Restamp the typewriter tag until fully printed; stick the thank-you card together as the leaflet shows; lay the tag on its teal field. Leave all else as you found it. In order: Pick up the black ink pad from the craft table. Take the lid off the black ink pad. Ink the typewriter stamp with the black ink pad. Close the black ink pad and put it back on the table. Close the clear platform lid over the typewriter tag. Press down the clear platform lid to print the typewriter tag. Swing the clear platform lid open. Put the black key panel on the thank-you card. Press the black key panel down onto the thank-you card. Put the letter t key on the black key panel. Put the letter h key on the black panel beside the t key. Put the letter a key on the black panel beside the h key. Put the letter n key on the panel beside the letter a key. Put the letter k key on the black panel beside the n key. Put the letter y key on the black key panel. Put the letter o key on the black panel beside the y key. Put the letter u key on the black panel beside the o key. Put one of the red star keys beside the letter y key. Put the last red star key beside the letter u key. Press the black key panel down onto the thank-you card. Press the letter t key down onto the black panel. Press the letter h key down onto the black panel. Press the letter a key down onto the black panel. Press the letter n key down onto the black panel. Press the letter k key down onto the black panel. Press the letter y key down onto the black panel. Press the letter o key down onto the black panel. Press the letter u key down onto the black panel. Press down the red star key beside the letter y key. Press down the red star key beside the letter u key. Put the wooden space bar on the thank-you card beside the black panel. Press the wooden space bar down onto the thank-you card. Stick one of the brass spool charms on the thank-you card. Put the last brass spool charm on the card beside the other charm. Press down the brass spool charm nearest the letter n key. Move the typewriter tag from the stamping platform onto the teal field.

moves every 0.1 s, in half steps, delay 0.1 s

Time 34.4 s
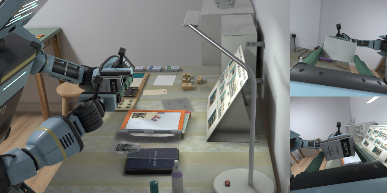C523 R460626563518498598598500482096e393641458 L462627569484494402401499517098e427663679

R502494507518502497500 L498492493484498504500
R502498507513502498500 L498496493489498501500
R503500505511502499500 L499498496491498502500
R503502505509502498500 Le500502500
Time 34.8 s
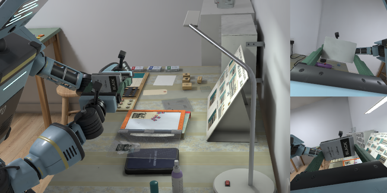C523 R460624564518483597598501482096e393650462 L461626567484481403401499516098e425669674

R501500504507502498500
R501502504504502499500
hold
hold
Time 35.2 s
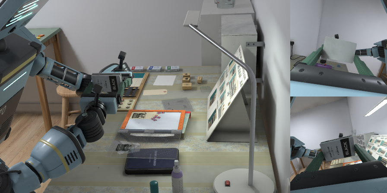C523 R460624564518479596598501482097e392653463 L461626567484480403401499516098e425669675

L499498498498500499512
hold
hold
hold
hold
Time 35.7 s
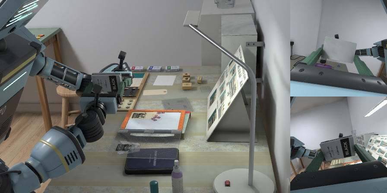C523 R460624564518479596598501481096e392653463 L461626567484480403401499516098e425669675

hold
hold
hold
L502504507
